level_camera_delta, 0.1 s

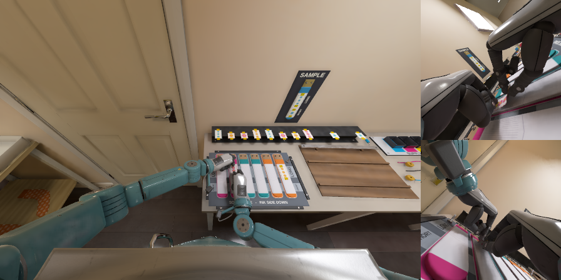R 112 593 294, 0 64 77, 12 -76 64, 0, tips 15 38 124, 17 50 125, 6 44 66. L 108 602 347, 51 81 29, -70 58 -40, 0, tips 21 -44 80, 17 -48 124, 6 -44 75. Base. Head 0 50. Camera 627, 0 77 64, 100 0 0

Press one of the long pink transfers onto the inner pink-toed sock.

R500500500t501504499i500499499m500500500 L498509499t500500500i499500500m500500500 B500500500 E500500
